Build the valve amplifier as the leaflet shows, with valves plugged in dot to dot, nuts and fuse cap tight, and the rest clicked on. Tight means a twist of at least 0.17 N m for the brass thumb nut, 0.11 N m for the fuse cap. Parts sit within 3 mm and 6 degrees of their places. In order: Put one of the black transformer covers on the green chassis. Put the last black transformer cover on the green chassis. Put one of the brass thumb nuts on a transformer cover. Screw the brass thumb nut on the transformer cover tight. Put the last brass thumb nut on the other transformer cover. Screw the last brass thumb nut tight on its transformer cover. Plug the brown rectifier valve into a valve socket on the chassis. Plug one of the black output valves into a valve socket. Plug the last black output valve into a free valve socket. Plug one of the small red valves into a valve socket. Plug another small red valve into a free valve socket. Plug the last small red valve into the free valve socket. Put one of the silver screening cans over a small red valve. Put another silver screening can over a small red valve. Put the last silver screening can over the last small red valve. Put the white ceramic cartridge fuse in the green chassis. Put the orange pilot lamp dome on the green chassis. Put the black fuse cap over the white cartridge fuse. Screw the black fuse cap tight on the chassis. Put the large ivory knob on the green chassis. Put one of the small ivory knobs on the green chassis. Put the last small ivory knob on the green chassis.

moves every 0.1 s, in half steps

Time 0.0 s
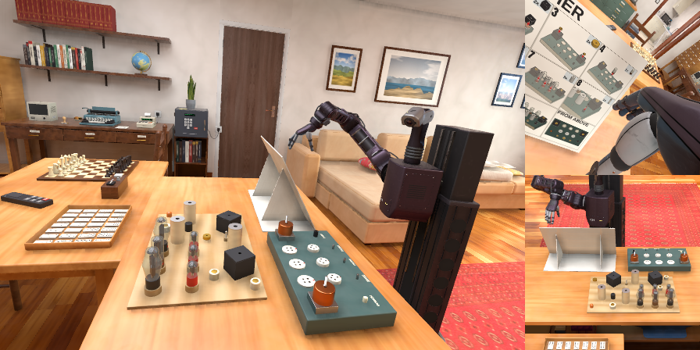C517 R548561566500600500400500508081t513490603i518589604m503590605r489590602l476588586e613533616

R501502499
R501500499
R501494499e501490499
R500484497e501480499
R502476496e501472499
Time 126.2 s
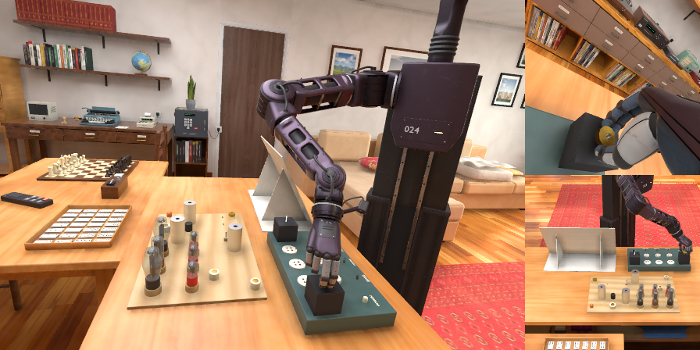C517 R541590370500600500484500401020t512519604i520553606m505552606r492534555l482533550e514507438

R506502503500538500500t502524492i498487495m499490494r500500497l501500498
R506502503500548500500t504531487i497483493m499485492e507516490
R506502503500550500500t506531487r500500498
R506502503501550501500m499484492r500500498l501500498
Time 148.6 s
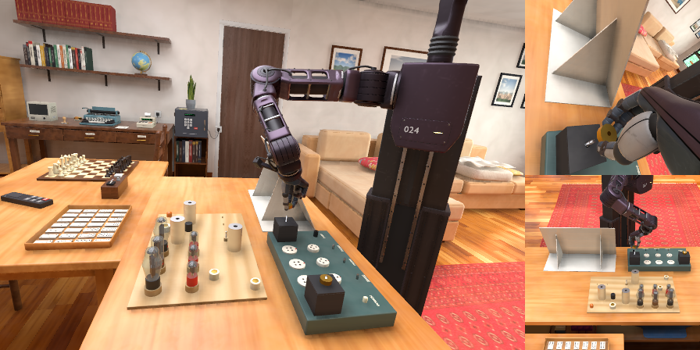C517 R526580440500600500548500588016t512525605i520554605m505553605r492536547l482535543e506497469

R504518502
R504522502
R506522500t501516495m501495499
R504518502499500501500
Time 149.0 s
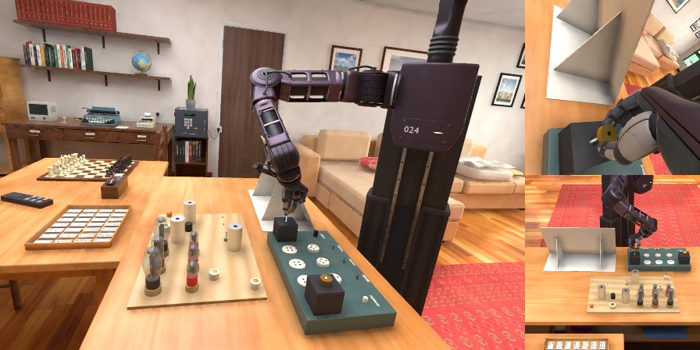C517 R527585440500600500548500587016t511525604i520554605m505554605r492536547l482535543e507498468

R504514502
R504512502
R504512502t504515496
R504508502
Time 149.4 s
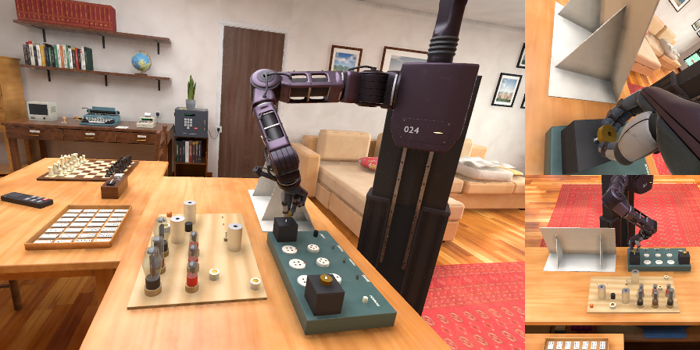C517 R526587440500600499548501588017t511525605i520554605m506554605r492536547l482535543e507499467

R504504502
hold
hold
R504506502
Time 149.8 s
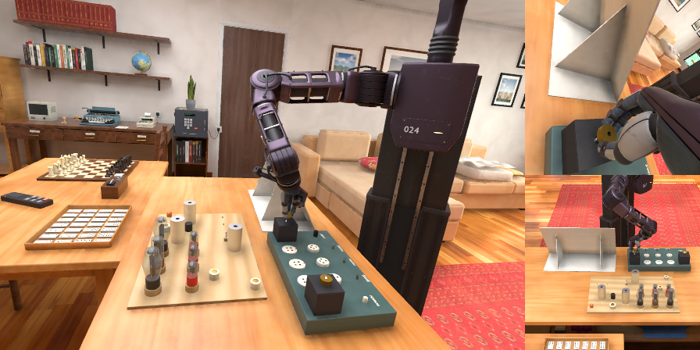C517 R526587440500600499548501588017t512524605i520554605m506553605r492536547l482535543e507500466

R504510502
R504514502
R504514502500504500500
R504508502500528500500e500502506
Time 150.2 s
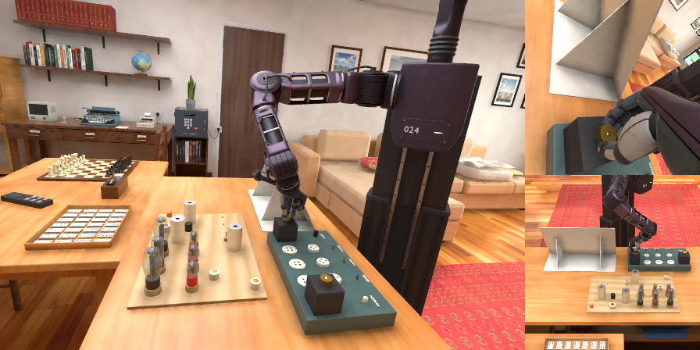C517 R526590440500600499551501586017t512524605i520554605m506553605r492536547l482535543e507501465

R504504502500556500500e499500523
R504502502500572500500
R504502502500576500500
R506502503500576500500t504516495i498490497m499495498
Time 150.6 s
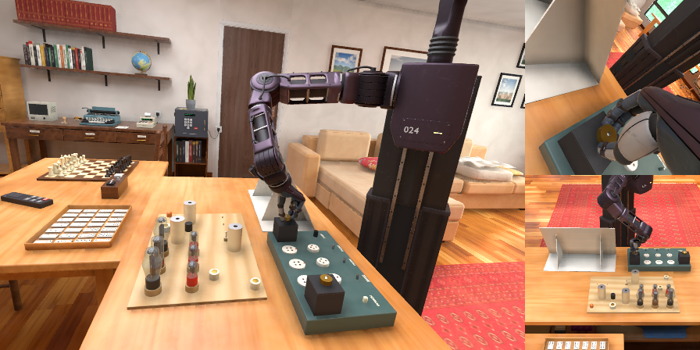C517 R526590440500600500585500553017t511524605i520553605m506553605r492536547l482535543e507501473

R506502503500576500500e507514554
R506502503500576500500
R504502504499576501500
R506502503499576501500
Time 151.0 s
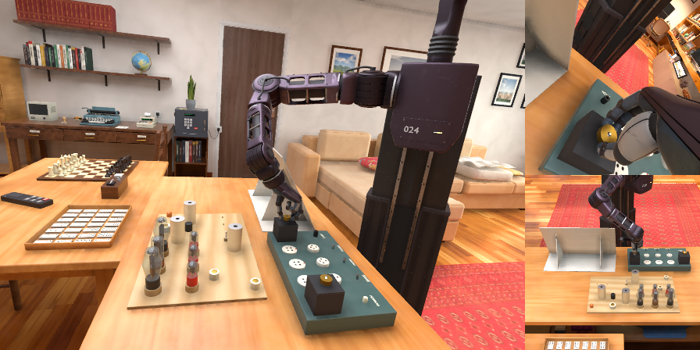C517 R526590440499600500600501503017t512524605i520553605m505552605r492536547l482535543e508502485

R506502503500572500500t503513497i499493499m500497499
R506500503501550499500t501504499i499498499m500499499
R507500504500526500500t500499500i500501500m500501500
R507500504500510500500t501497500i500503500m500503500
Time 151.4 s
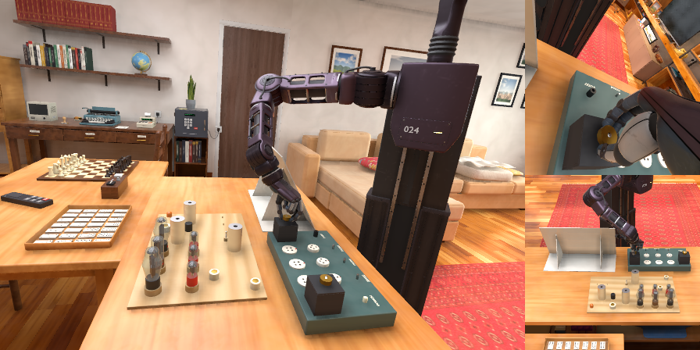C517 R526590440499600500596501474020t510522605i520554605m505554605r492536547l482535543e511501493

Rt501495500i500505500m500505500
Rt502496500i500505500m500506500r500500501l500500502
Rr500499505l500499503
Rt501500499r500500504l500498505
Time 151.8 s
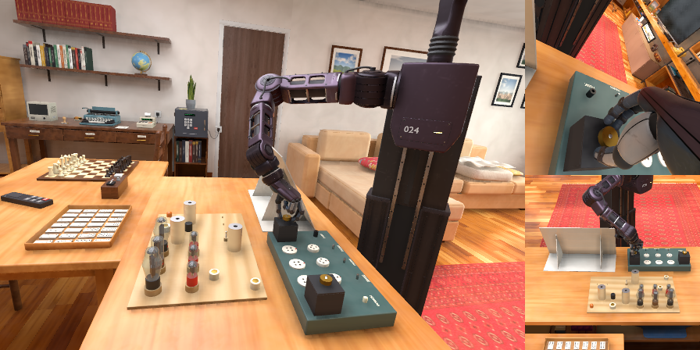C517 R527590441500600500596500473029t512517605i520559605m505560605r492535550l482534545e511501494

R506500500500482500500r500499502
R506500500500448500500t500501500r500500502l500500502
R504500499500422500500l501500501
R503500500501412501500r500500502l501500501
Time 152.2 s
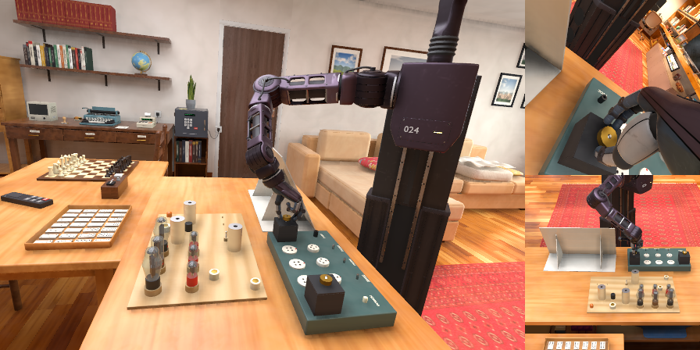C517 R527590441500600499599500510029t512518605i520559605m505560605r492535553l482533548e509502487

R504500502501410501500r500500502l500500501
R506500503501410501500l500500501e489506425
R506500503500410500500l500500501
R503500500500410500500r500499501
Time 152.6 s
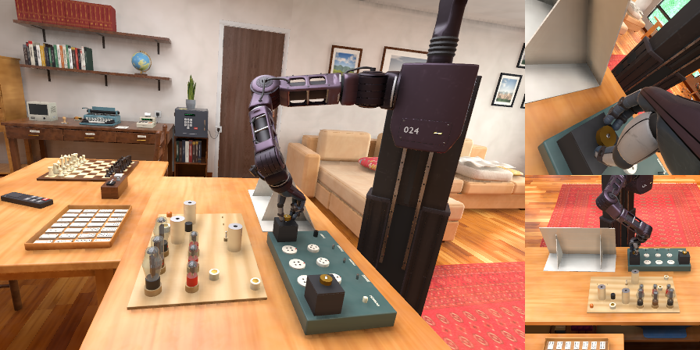C517 R527590441500600499574500567029t512518605i520559605m505560605r492535554l482533550e507503475

R503500503501412501500
R504502502500412503500e500500445
R504502502500410503500t500506500i500495500m500496500e500490445
R504500502500410500500e502482443
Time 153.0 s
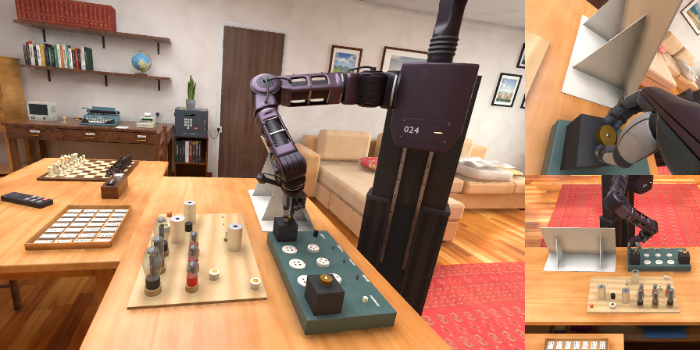C517 R527590441500600499521501598024t512521605i520557605m505558605r492534555l482533550e507503465

R503500500501430501500t500505500i500495500m500496500
R504500502501464501500t500500499i500495500m500496500e502492476
Ri499499500m500496501
Rt500499500m500496501
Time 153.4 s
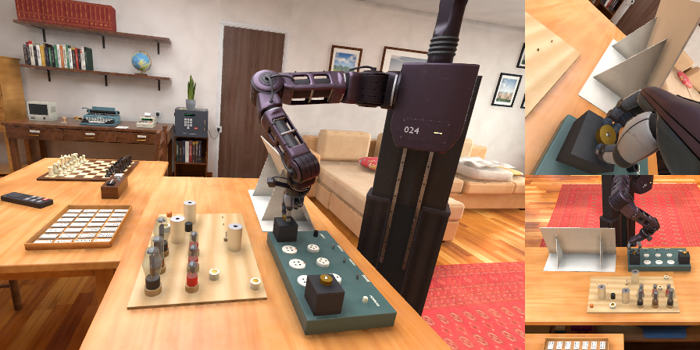C517 R526590441500600500497500600021t513521604i520555606m505553606r492534555l482533550e507501458

R504502502500520500500m500495500
R504502502500552500500t500502500i500498499m500499499
R504500502500578500500t501508498i500494499m500496498r500500499l500500499
R503500500500586500500t501511497i499494498m500495497r500500497l501500498
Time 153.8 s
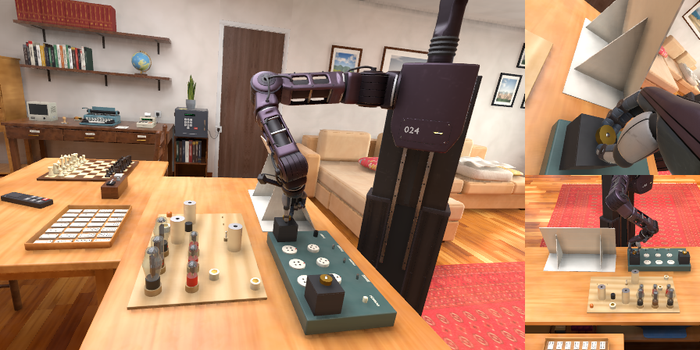C517 R527590441500600500534500594018t512522604i520553605m505551605r492534555l482533549e507501462

R503500500500588500500t502513497i499494499m500494498e499502542
R504500502500588500500t503514496i499493498m500493497r500500498l501500498
R503500503499588501500t504516496i499492498m499492497r500500498l500500498
R503500503499588501500t504518494i499491497m499492496r500500498
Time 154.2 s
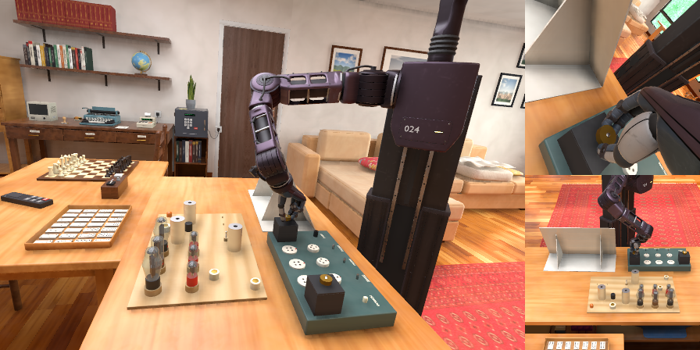C517 R527590440500600500577500564017t511523604i520552605m505551605r492534552l482533547e507502473

R504500504500588500500t505520493i498490496m499491495r500500498l500500498
R504500504500588500500t505521493r500500498
R504500504500588500500i498490496m500491496r500500498l500501498
R505500506500590500500r500501498
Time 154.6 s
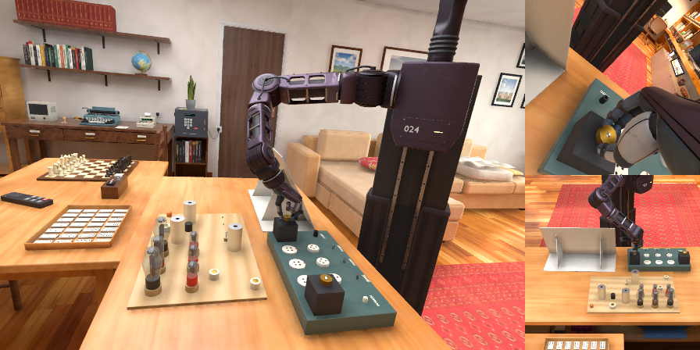C517 R527590440500600500600500501016t511523604i520552605m505550605r492534549l482534545e509501485

R505500506500572500500t503511497i499495498m500496498r500500499
R505500506500544500500t500501500i500500501m499500500r500500501l500499501
R505500506500518500500t501498500i500502500m500502500
Rt501496500i500504500m500503500
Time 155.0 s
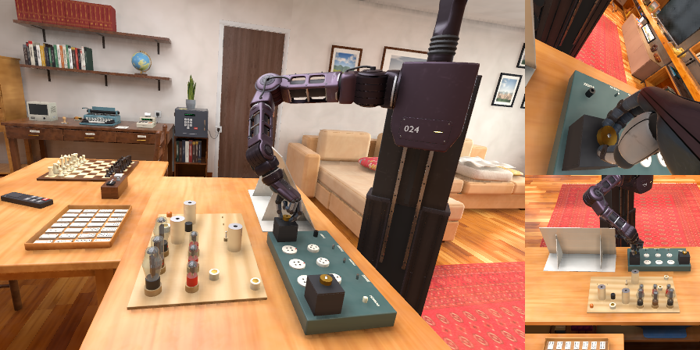C517 R526590440500600500596500473020t510521604i520554605m505553605r492534550l482533545e511501493

R506500503t501496500i500505500m500504500
Rt501497500
Rt501500500m500504500r500500501l500500501
R506500500501494501500i500502500r500500502l500500502
